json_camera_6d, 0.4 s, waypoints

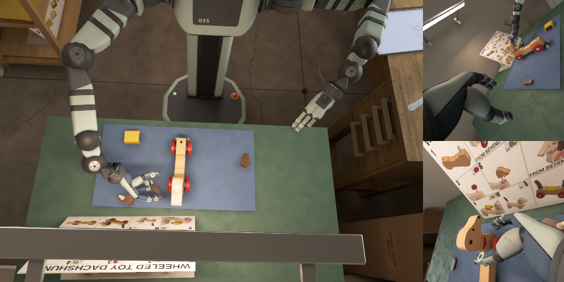R -168 139 943, 95 -9 29, -3 92 40, 69, tips 13 -1 105, 20 80 105, 5 80 105, -8 34 55. L 288 -63 969, -29 54 79, 58 -56 59, 62, tips 13 -2 105, 20 -77 105, 5 -76 105, -8 -34 55. Base. Camera 1065, 6 -32 -95
{"right": {"position": [-0.168, 0.139, 0.943], "rotation": [0.298, 0.388, -0.872, -0.033, 0.917, 0.397], "gripper": 0.069, "thumb": [0.013, -0.001, 0.105], "index": [0.020, 0.080, 0.105], "middle": [0.005, 0.080, 0.105], "ring": [-0.008, 0.034, 0.055]}, "left": {"position": [0.288, -0.063, 0.969], "rotation": [-0.758, -0.634, 0.154, 0.584, -0.555, 0.592], "gripper": 0.062, "thumb": [0.013, -0.002, 0.105], "index": [0.020, -0.077, 0.105], "middle": [0.005, -0.076, 0.105], "ring": [-0.008, -0.034, 0.055]}, "base": [0.000, 0.000, 0.000]}

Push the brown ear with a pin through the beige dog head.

{"right": {"position": [-0.180, 0.138, 0.946], "rotation": [0.573, 0.055, -0.818, 0.121, 0.981, 0.151], "gripper": 0.069, "thumb": [0.013, -0.001, 0.104], "index": [0.020, 0.080, 0.105], "middle": [0.005, 0.080, 0.105], "ring": [-0.008, 0.034, 0.055]}, "left": {"position": [0.288, -0.063, 0.969], "rotation": [-0.758, -0.634, 0.153, 0.584, -0.555, 0.593], "gripper": 0.062, "thumb": [0.013, -0.002, 0.105], "index": [0.020, -0.077, 0.105], "middle": [0.005, -0.076, 0.105], "ring": [-0.008, -0.034, 0.055]}, "base": [0.000, 0.000, 0.000]}
